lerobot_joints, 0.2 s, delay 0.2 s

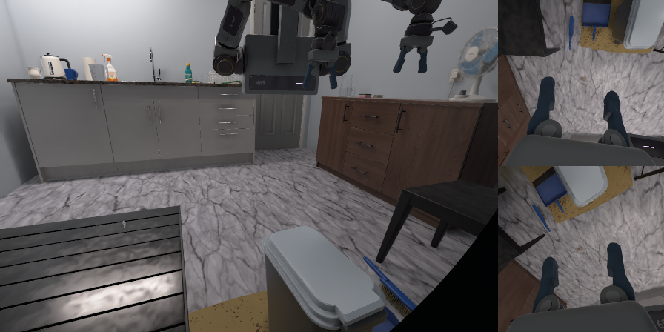R joints 142 -10 68 92 53 -49 19, 307 56 861, 0 0 -100, 0 -100 0, 72. L joints 169 -13 -49 122 -32 -56 -21, 273 363 914, 0 0 -100, 0 -100 0, 72. Torso joints 361. Base. Camera 989 -226 839, -94 10 -32, 10 99 1
{"right_j1.pos": 141.8, "right_j2.pos": -10.3, "right_j3.pos": 67.6, "right_j4.pos": 92.3, "right_j5.pos": 52.8, "right_j6.pos": -49.3, "right_j7.pos": 19.1, "right_grip.pos": 100, "left_j1.pos": 168.9, "left_j2.pos": -12.9, "left_j3.pos": -49.2, "left_j4.pos": 121.8, "left_j5.pos": -31.8, "left_j6.pos": -56.4, "left_j7.pos": -20.9, "left_grip.pos": 100, "t1.pos": 360.9, "forward.pos": 0.0, "left.pos": 0.0, "turn_left.pos": 0.0}

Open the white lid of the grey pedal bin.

{"right_j1.pos": 141.8, "right_j2.pos": -10.2, "right_j3.pos": 67.8, "right_j4.pos": 92.5, "right_j5.pos": 52.7, "right_j6.pos": -49.1, "right_j7.pos": 19.3, "right_grip.pos": 100, "left_j1.pos": 168.9, "left_j2.pos": -13.1, "left_j3.pos": -49.3, "left_j4.pos": 121.9, "left_j5.pos": -31.8, "left_j6.pos": -56.5, "left_j7.pos": -21.1, "left_grip.pos": 100, "t1.pos": 360.9, "forward.pos": 13.2, "left.pos": -13.6, "turn_left.pos": 4.1}
